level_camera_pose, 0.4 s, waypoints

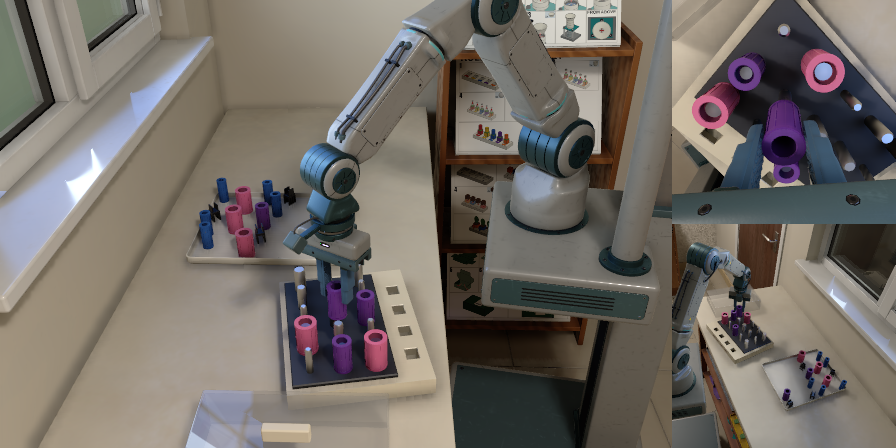R -30 680 875, 0 100 0, -82 0 57, 31. Base. Camera 841, -2 53 85, 100 5 0
R492670469500600500418500557031 B500500500

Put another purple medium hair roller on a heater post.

R492675469500600500418500557023
